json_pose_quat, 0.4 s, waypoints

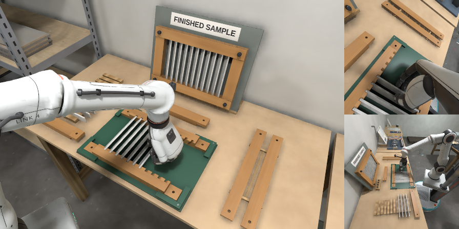R 526 142 36, -20 54 -82, 33 -75 -58, 19, tips 21 44 177, 34 84 178, 8 85 178, -14 57 94, -30 56 84. Base. Camera 283 -320 736, 40 58 -71, 82 -57 0
{"arm": {"position": [0.526, 0.142, 0.036], "rotation": [0.298, -0.934, -0.191, 0.048], "gripper": 0.019, "thumb": [0.021, 0.044, 0.177], "index": [0.034, 0.084, 0.178], "middle": [0.008, 0.085, 0.178], "ring": [-0.014, 0.057, 0.094], "little": [-0.030, 0.056, 0.084]}, "base": [0.000, 0.000, 0.000]}

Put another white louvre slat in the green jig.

{"arm": {"position": [0.533, 0.125, 0.056], "rotation": [0.304, -0.932, -0.190, 0.047], "gripper": 0.016, "thumb": [0.021, 0.048, 0.177], "middle": [0.009, 0.086, 0.178]}}
